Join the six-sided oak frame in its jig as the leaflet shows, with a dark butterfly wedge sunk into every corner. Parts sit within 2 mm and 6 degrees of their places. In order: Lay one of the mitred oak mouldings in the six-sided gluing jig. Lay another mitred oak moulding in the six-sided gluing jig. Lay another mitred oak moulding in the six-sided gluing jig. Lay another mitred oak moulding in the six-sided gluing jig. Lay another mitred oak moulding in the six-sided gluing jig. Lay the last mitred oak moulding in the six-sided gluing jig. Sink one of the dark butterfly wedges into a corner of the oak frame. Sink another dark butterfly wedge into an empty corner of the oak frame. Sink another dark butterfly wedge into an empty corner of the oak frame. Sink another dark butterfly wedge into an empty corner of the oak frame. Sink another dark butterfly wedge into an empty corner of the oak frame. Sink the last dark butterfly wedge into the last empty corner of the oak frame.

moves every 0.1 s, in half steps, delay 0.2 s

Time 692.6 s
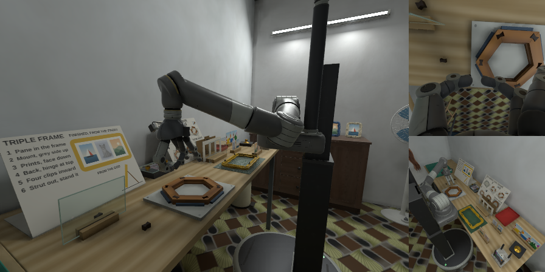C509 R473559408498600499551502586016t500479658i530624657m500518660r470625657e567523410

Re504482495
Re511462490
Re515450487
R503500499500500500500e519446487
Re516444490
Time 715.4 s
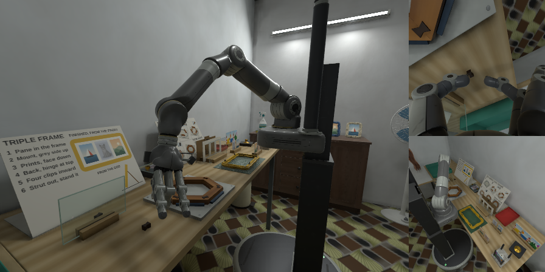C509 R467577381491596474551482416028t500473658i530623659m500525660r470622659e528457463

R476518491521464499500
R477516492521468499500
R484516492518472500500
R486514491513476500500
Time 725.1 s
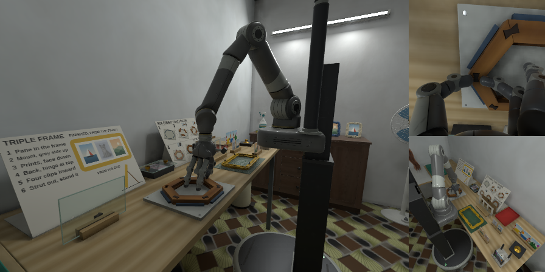C509 R501585456500600501450501413013t500480658i530606671m500517660r470605670e550431469

R500494500i500514490r500514491
R500490500i500509493r500509493
R501488503i500505496r500505496
R504488506i500503497r500502498
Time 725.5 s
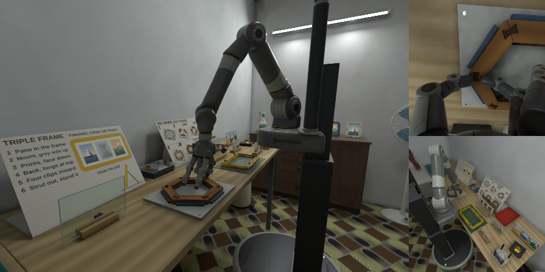C509 R501584456500600501450500413015t500480658i530621661m500518660r470621660e550430469

R506492511
R508496515i500503498r500505496
R507502512501500498500i500504496
R505508509i500502498r500503497
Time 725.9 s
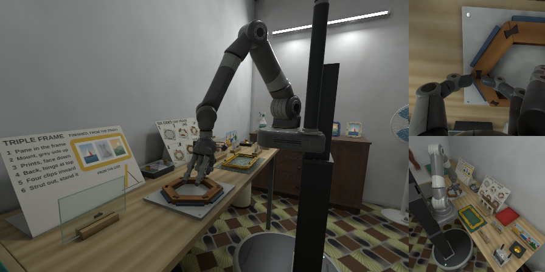C509 R502582458500600501450500413016t500480658i530622660m500518660r470621660e552429471

R502512505r500501499
R501512503
R500510500
R500510500
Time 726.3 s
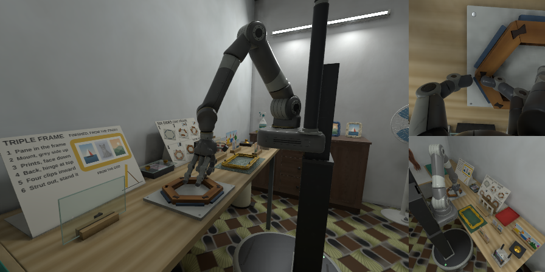C509 R503584460501600501450501413016t500480658i530625657m500518660r470625657e551429471

R500508500
hold
Rm500502502
hold
Rm500503503
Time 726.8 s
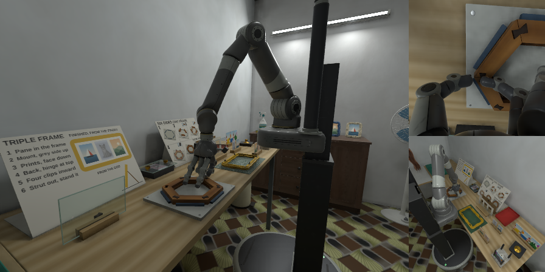C509 R503585459500600501450501413014t500480658i530625657m500517658r470625657e550430471

R501492503499502502500
R498474504496504503500e522484506
R495462506492512507500e531474519
R495458511488518512500m500500499
R490456517484526519500m500499499
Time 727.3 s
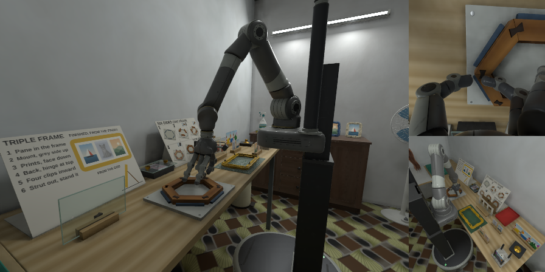C509 R503582460498600499448498415017t500480658i530625657m500520661r470625657e552428472

R487454523480532524500
R485450526479540526500
R478446532479546526500
R475442535482548520500
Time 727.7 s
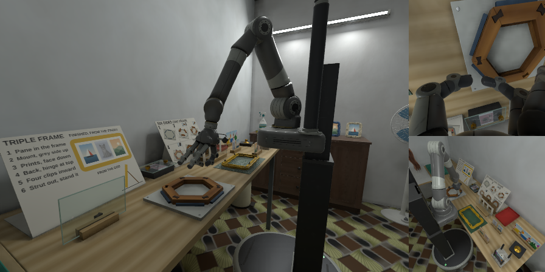C509 R500572464481598488432478430016t500479658i530624657m500519660r470625657e561421482

R472438540482552514500
R473436543483554508500
R476438546482554500500
R482444549480552500500
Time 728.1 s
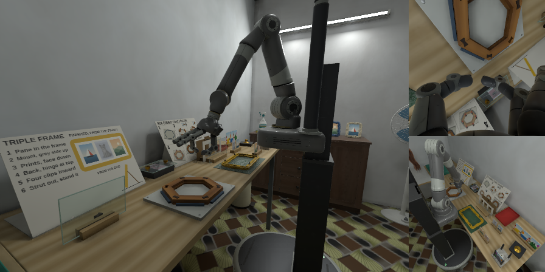C509 R494558472463592486415460465016t500479658i530624657m500519660r470625657e573414492

R487448556482554500500
R495454562482554500500
R498458565480554500500
R503464570478554499500
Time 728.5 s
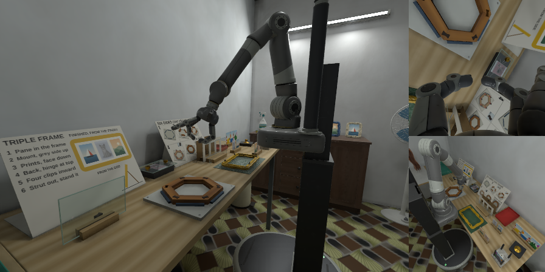C509 R490545485457590490410458513016t500479658i530624657m500519660r470625657e588410495

R506468576477552498500
R511474580475548497500
R512478583472546498500
R513482586469542501500
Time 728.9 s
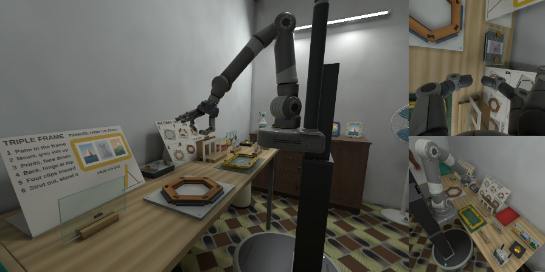C509 R491538499454589491421464550016t500479658i530624657m500519660r470625657e594409499

R517486585468534503500
R517490581469528505500
R516494574472522509500
R515498562475514510500
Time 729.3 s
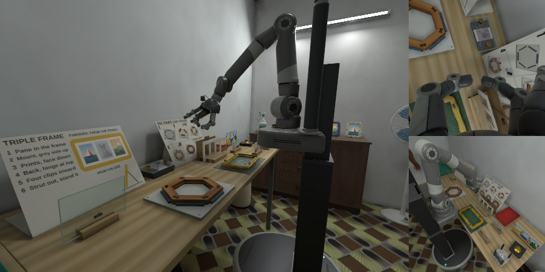C509 R495534518450585484441480578016t500479658i530624657m500519660r470625657e598409502

R515498553480510510500
R513498544482506509500
R512500532488504507500
R506502520493502506500
